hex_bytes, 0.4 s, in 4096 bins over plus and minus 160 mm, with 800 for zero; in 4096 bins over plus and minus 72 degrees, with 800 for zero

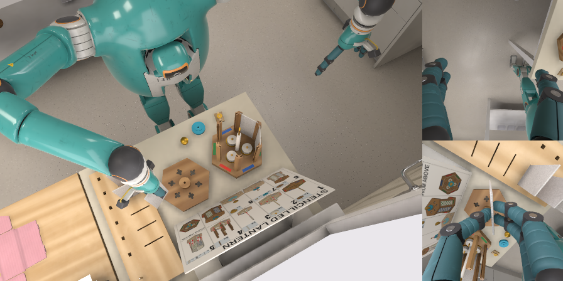R -189 831 181, 1 100 -1, -87 2 50, 0, tips 0 -9 145, 12 7 147, -12 7 146. L 362 779 555, 0 100 1, -88 0 -47, 126, tips 0 75 145, 12 -74 147, -12 -74 147. Base. Camera 1885, -3 93 36, 100 3 0

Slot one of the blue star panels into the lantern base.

55555B6997EE7E83FDFFF800800800800800800800800800800800800800800800000800800800800800800800800800800800800
